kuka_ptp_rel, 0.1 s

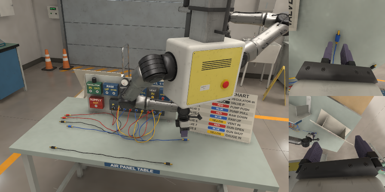R joints 8 114 8 127 119 -88 37, 326 -402 525, 0 0 -100, 0 -100 0, 94. L joints 48 6 -117 117 38 -81 9, 143 -53 55, -4 -10 -99, -91 41 0, 26. Torso joints 524. Base. Camera -764 652 828, 82 -39 -43, -42 -91 3

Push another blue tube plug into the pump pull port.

L: PTP_REL {A1 -0.63, A2 -0.07, A3 -0.38, A4 -1.40, A5 -0.56, A6 0.97, A7 -0.47}
